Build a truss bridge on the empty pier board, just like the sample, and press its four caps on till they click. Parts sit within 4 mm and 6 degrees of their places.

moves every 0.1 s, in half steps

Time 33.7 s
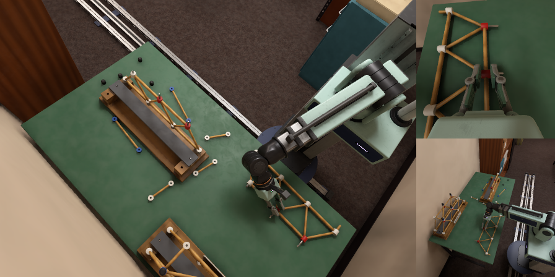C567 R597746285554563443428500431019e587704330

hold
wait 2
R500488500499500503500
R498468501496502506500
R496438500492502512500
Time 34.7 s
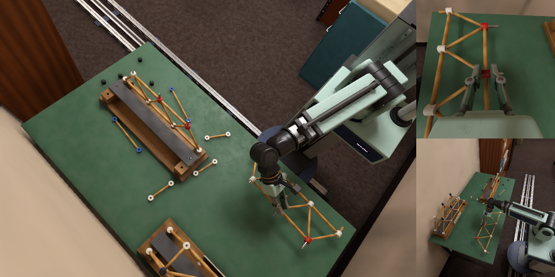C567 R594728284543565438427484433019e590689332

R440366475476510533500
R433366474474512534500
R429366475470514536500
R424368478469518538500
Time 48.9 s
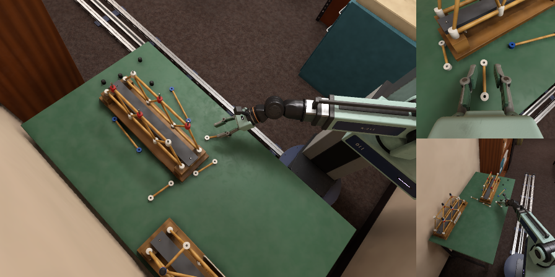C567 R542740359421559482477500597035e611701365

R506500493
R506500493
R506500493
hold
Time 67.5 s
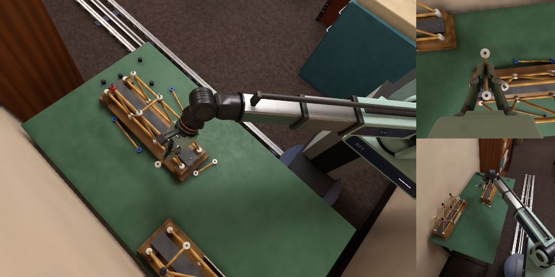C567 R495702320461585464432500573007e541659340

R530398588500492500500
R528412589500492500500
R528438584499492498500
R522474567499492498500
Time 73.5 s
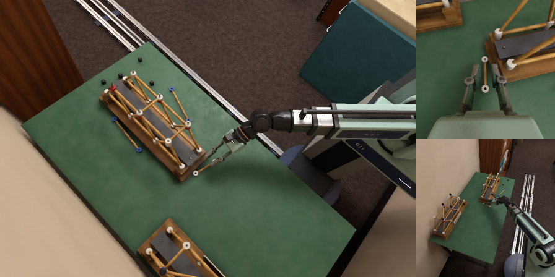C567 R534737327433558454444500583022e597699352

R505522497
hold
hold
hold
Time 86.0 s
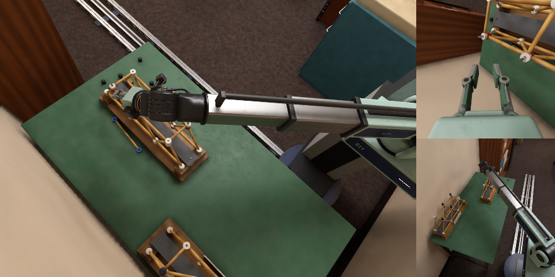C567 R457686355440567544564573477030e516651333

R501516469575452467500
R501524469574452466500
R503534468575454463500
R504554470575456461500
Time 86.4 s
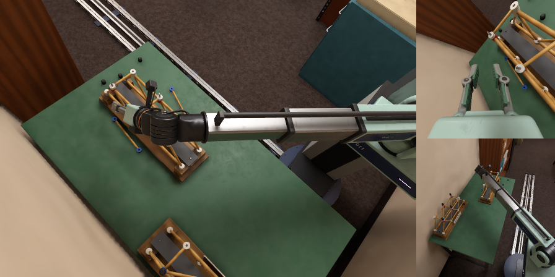C567 R458690350439557554577558525030e517659323

R501576469573458457500
R501600473567462458500
R501622478559468460500
R503636483545474464500
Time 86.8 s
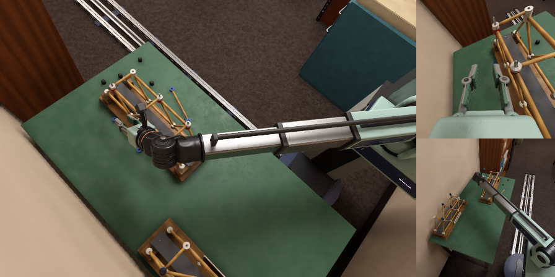C567 R458706345439550562578525557030e517675315

R503642488533482467500
R502638490522488472500
R502628495514492478500
R501610497508496483500
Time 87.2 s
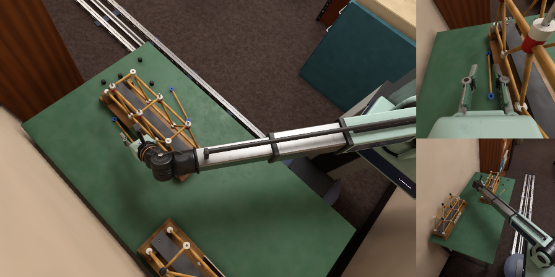C567 R458728344442550564576505565030e516695312

R502588499506498489500
R502566499503500492500
R500542500
R500526500
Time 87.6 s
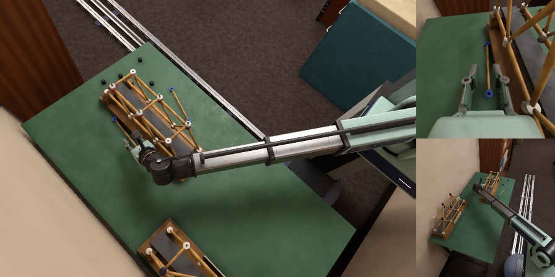C567 R458738344444551565576500565030e514706312

R500512500499500498500
hold
hold
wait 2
R500516500
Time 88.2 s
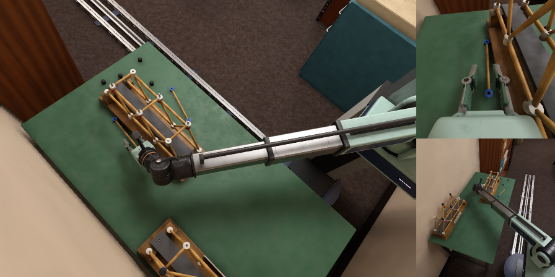C567 R458740344444552565576500565030e514707312

R500532500
R500544500
R498544501
R500536500
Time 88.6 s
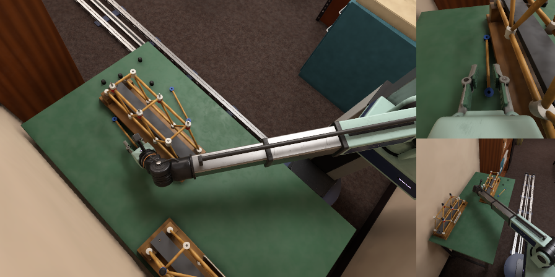C567 R458745344444552565576500565030e514712312

R500528500
R500518500
hold
hold
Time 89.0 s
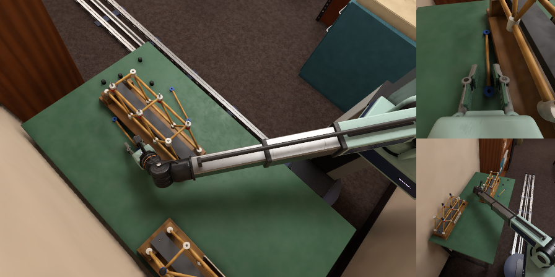C567 R458749344444552565576500565030e514715312

R500502500
hold
hold
R500500500500500500470
hold
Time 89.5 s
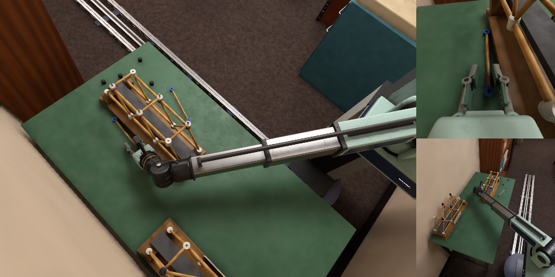C567 R458749344444552565576500565024e514715312

hold
hold
hold
hold
R500488500
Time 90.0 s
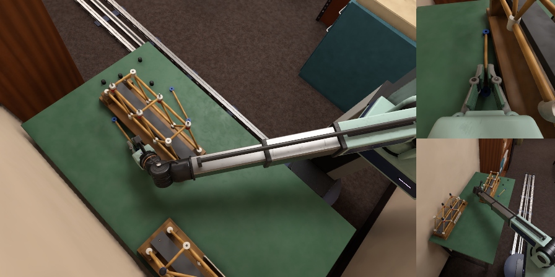C567 R458749344444552565576500565007e514715312

R500470500
R500442500
R502412499
R502388499500498500500
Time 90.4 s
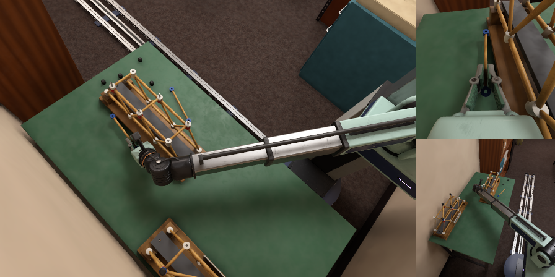C567 R458739344444552565576500565007e514708312

R504372500
R504364500
R507358501500498500500
R510356502500496500500
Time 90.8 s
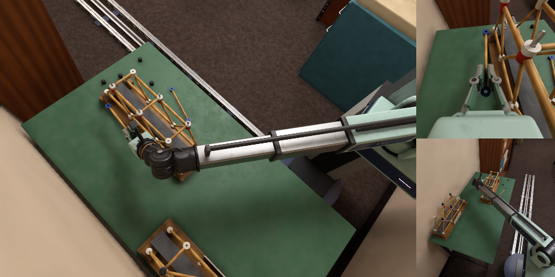C567 R459717344444553564575500566007e515689312

R514358502500492500500
R524360504502488499500
R539366504502482499500
R563386508501472502500
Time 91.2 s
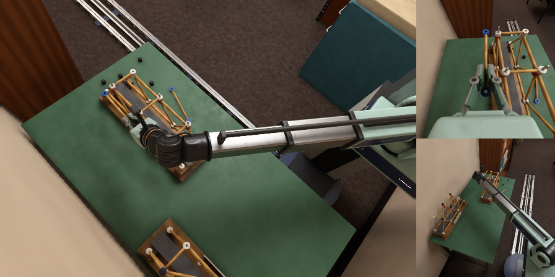C567 R463695344439553560570499572007e521669315

R591418511501458502500
R615460515501448502500
R629498517501442502500
R628518516501442502500
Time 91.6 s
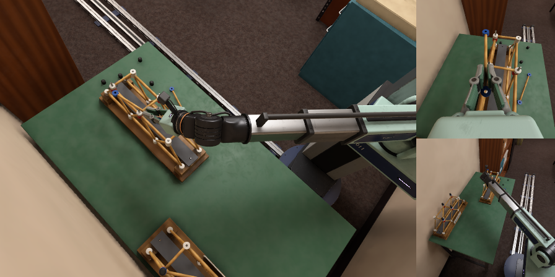C567 R481689347425552540547499588007e545661325

R619526513500446500500
R600522511500454500500
R581514509500464500500
R558512506500474500500
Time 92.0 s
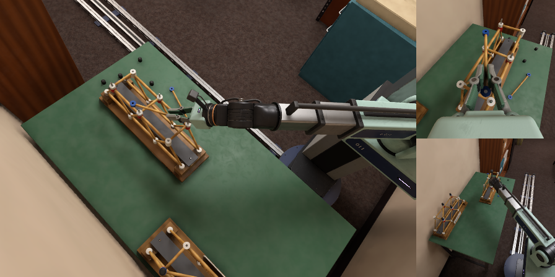C567 R498692349417552520524499597007e568665338

R535512504
R517512503
hold
hold
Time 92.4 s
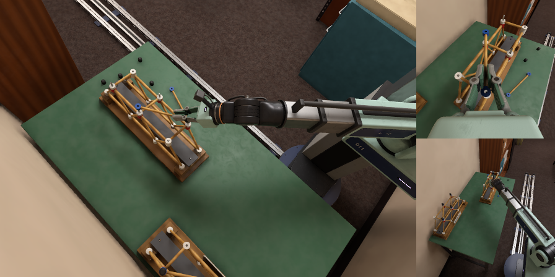C567 R501693349416552517519499598007e573666341

R500502500
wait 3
R500500500500498500500
hold
hold
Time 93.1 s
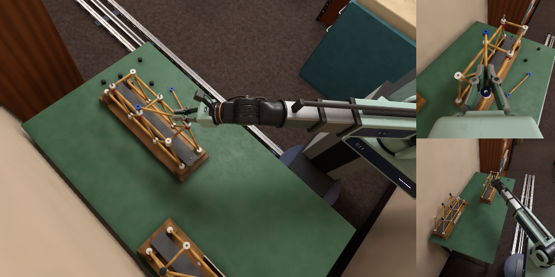C567 R501694349416552516519499598007e573667341

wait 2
R500502500499500498500
R500502500499496498500
R500506500498496496500
R500510500499496498500
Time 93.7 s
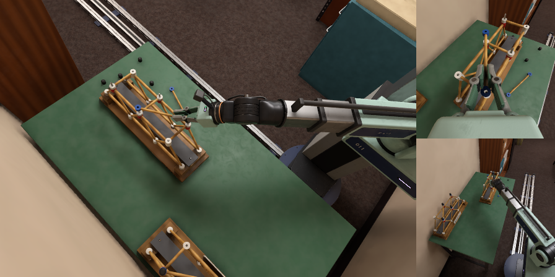C567 R501694349416553515517500599007e573666342

R500512500
R500514500
R500514500
R500516500
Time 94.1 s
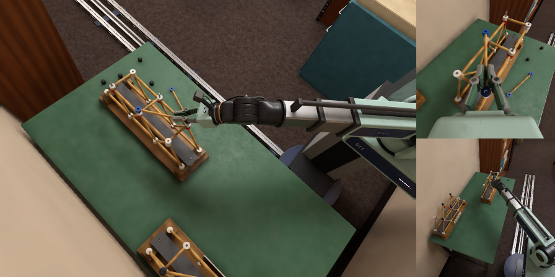C567 R501696349416553514516500599007e573668342

R500516500
R500514500
R500514500
R500514500
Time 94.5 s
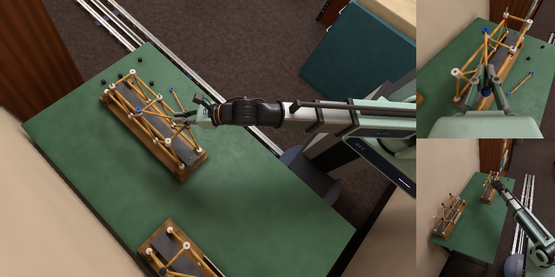C567 R501698349417553514516500599007e573670342

R500512500
hold
hold
hold
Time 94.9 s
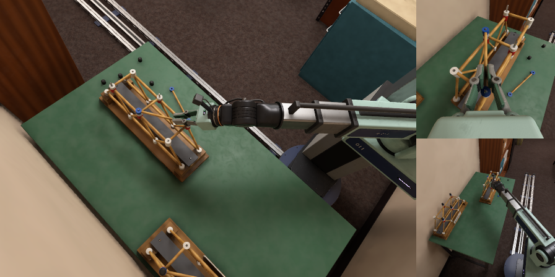C567 R501700349417553514516500599007e573671342

hold
R500500500499500498500
R500502500500500496500
R500502500499500494500
R500502500499500494500
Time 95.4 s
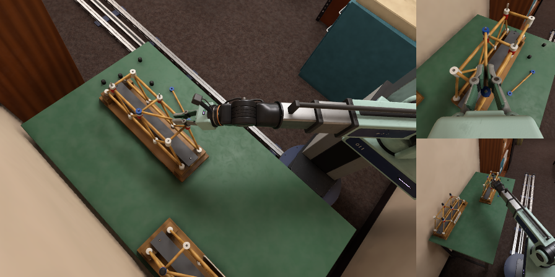C567 R501700349417555514516500599007e572671342

R498502501499500494500
hold
hold
R500500500499500498500
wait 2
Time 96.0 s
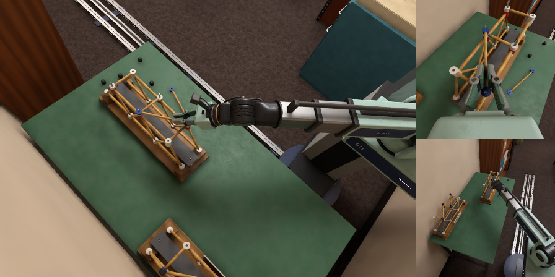C567 R500700349419557514516500599007e571670343

R500500500500500500517
hold
hold
hold
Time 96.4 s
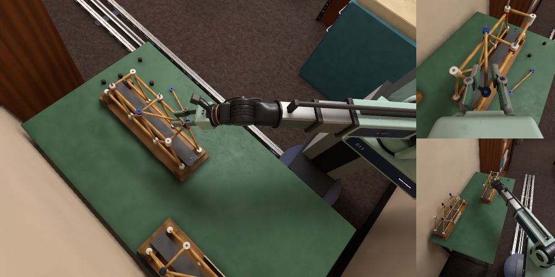C567 R500700349419557514516500599024e571670343

R500498500
R502484499499500503500
R504464498501498506500
R521444488507496519500
R542432476516492534500
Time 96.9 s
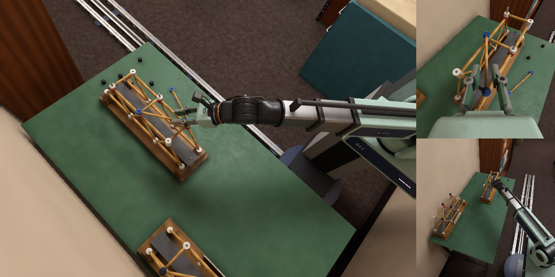C567 R501696349417554513516499599024e573667342

R572450460524484546500
R597478448531476554500
R607510442532468551500
R607526440532464545500
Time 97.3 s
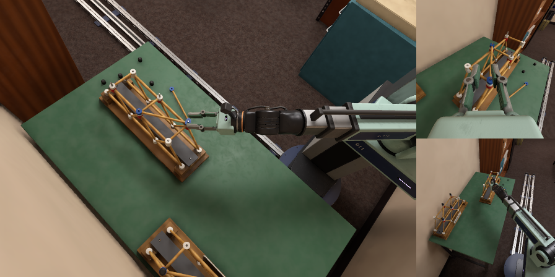C567 R514690342405528510507487599024e593675339

R589532445527464534500
R569532455522468523500
R554530464517472518500
R547530467516472515500
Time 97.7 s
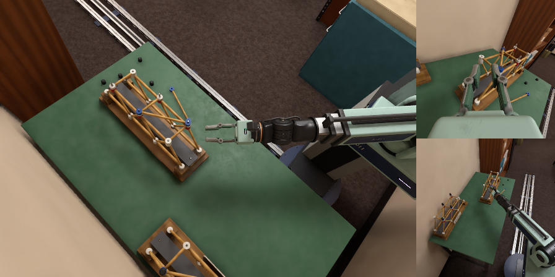C567 R527695334401512495492474596024e608687340

R540542462517466512500
R535552453518458511500
R541570441519446509500
R557586432522434505500
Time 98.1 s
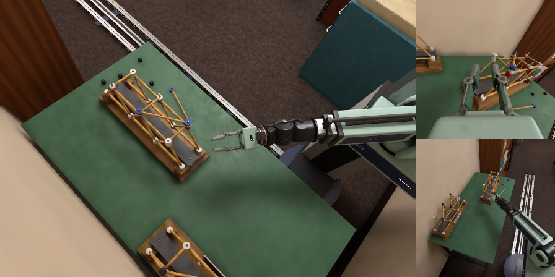C567 R533702328403505475474463589024e613695344

R576594430524424500500
R590596432525420493500
R603590437524420485500
R613582439523420478500
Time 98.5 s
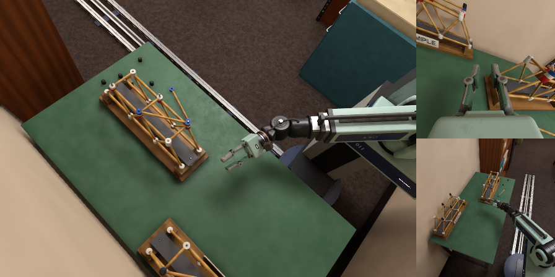C567 R547717316422512439441453566024e615704351

R622574444523422474500
R625564447526424470500
R629556449527428468500
R631548450528430465500
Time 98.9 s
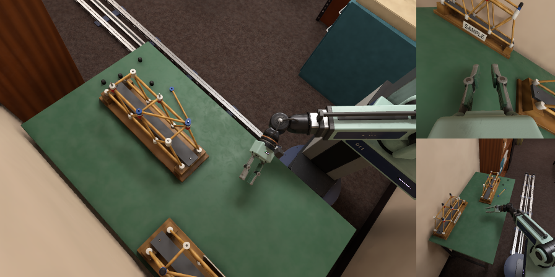C567 R567728307456531416414458529024e615704354

R634542451530430464500
R636538455532432463500
R636532457533434463500
R638530460535434462500
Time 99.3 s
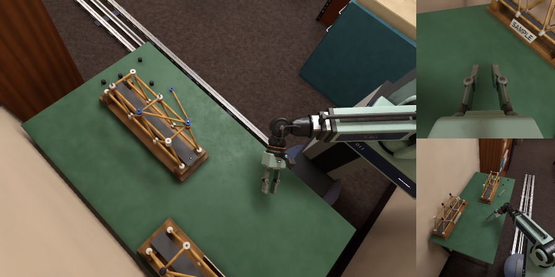C567 R589735300497550414404475488024e615701349

R618526465534440464500
R593524472531446468500
R557516480523462478500
R528508489514478487500
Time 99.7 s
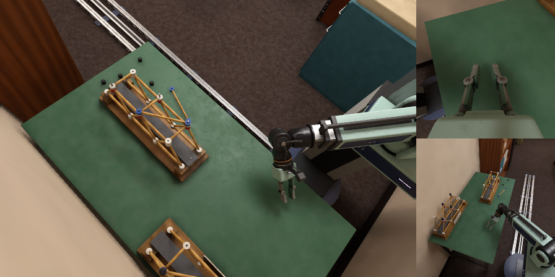C567 R605739295529561427409495459024e612699338

R509502496506490495500
hold
R499500498
hold
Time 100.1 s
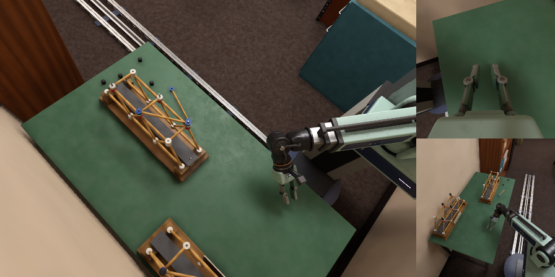C567 R607739294536563432412500453024e610699337

hold
hold
B500498500
B500492500
B500484500
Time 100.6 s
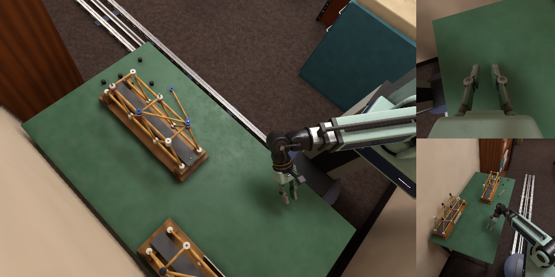C567 R606739295536563432412500453024e609699337

B499476500
B499469500
B500463500
B500456499
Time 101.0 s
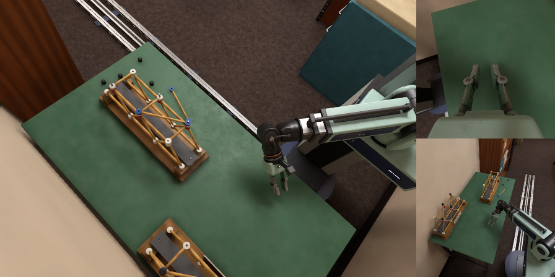C567 R597739303536563432412500453024e600699346

B499450499
B499445500
B500441500
B500437500
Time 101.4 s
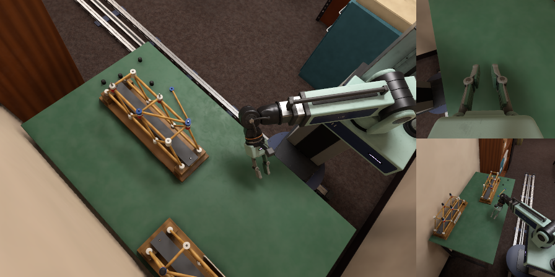C567 R580739320536563431412500453024e584699362

B499433500
B499430500
B499428499
B499427499
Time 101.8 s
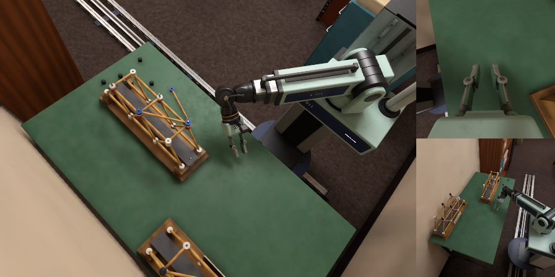C567 R561739337536563431412500453024e562699383

B499427500
B500428500
B500429500
B499431499
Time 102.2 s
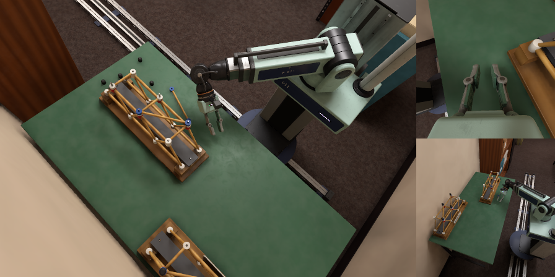C567 R539739359536563431411500454024e540699404

B499434499
B500438500
B500442500
B499446500
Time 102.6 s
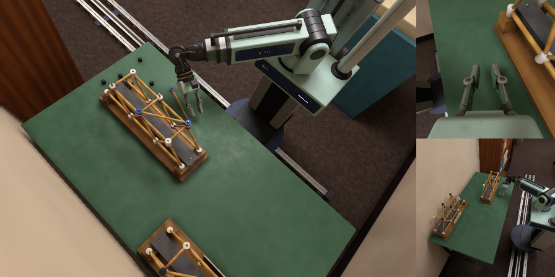C567 R516739381536563431411500454024e520699423

B499452500
B500458500
B500465499
B500472499
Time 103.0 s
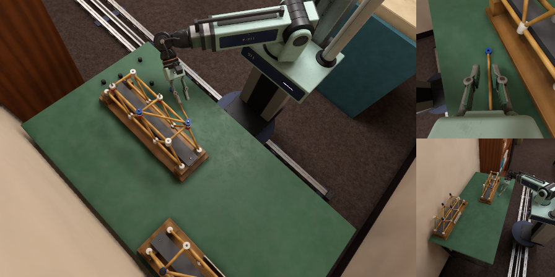C567 R504739392536563431411500454024e507699436

B500479500
B500486500
B500493500
hold
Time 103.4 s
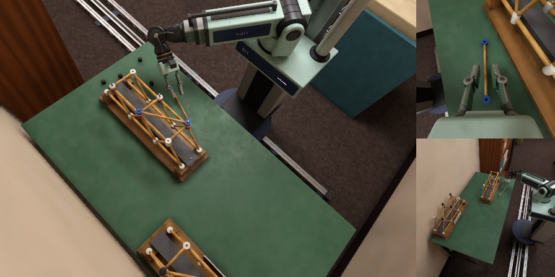C567 R498739398536563431411500454024e502699441

hold
hold
hold
R503500497
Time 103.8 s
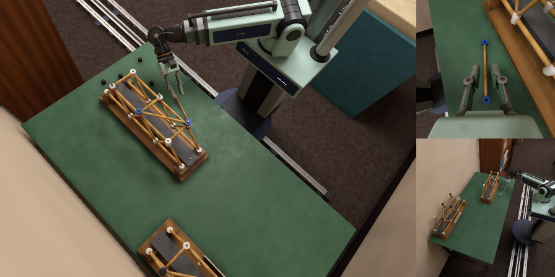C567 R498739398536563431411500454024e502699440

R506498495
R506498493
R506498493
hold
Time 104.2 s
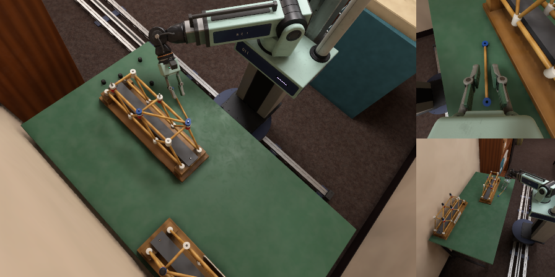C567 R499739397536563431411500454024e503699440

hold
R502500499
hold
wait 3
R500516500
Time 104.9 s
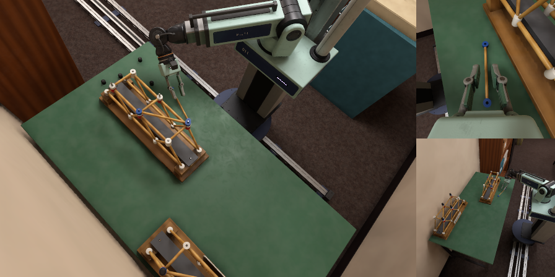C567 R499739397536563431411500454024e503699439

R501532502
R500544500
R500544500500498500500
R500536500
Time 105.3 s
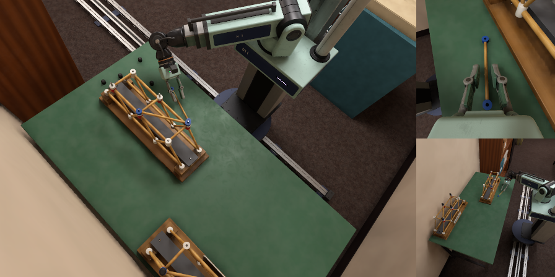C567 R499746397536563431412500453024e503703439

R500526500
R500516500
R500510500
hold
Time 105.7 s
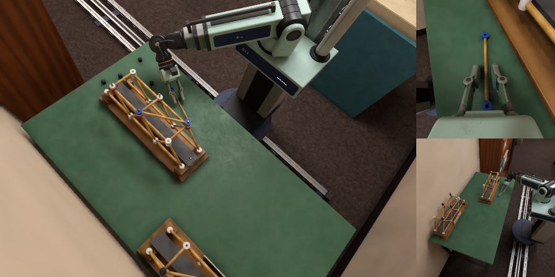C567 R499749397537563431412500453024e502706439

hold
hold
R500500500500500500476
hold
hold
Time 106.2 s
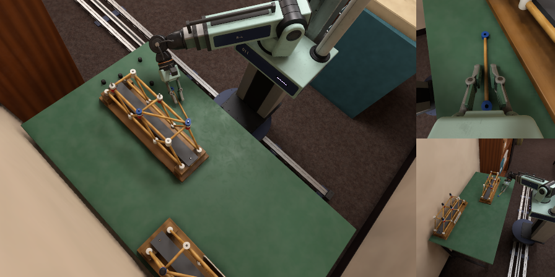C567 R499749397537563432412500453009e502706439

hold
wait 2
R500496500
R500478500500500504500
R498456501498500510500
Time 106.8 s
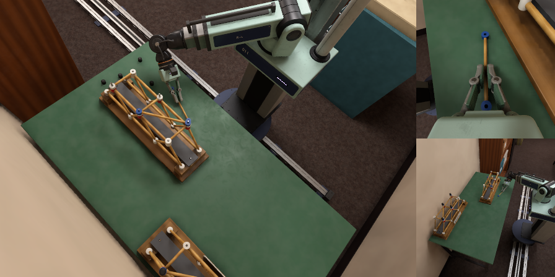C567 R499748397536563432412500453007e502706439

R488426499497500517500
R479402497494500525500
R465382496491500528500
R458370495490500531500
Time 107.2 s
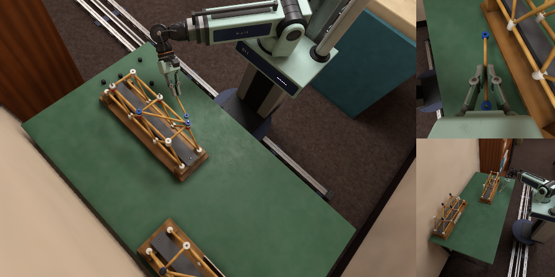C567 R496734397529566430413488453007e504693440

R456362496486498531500
R459358497483498530500
R467354500476496529500
R471352500467496529500
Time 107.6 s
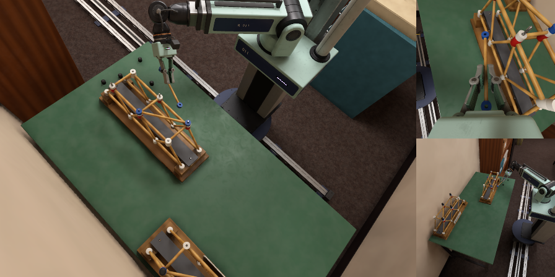C567 R490711396518564425417470454007e504676442

R471354498454498528500
R458358495439506530500
R433376489427522527500
R407398484422538523500
